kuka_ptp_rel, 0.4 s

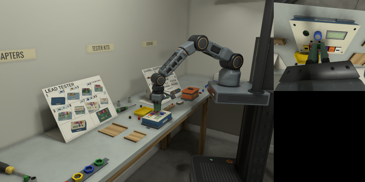R joints -30 59 74 0 47 42, 539 281 83, 0 -1 -100, 21 98 -1, 11. Torso joints 584. Base. Camera 479 1469 540, 15 -95 -28, -99 -16 -1

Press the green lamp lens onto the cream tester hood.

PTP_REL {A1 0.15, A2 1.27, A3 -0.51, A4 0.65, A5 -0.93, A6 -1.08}
GRIP(0.4)
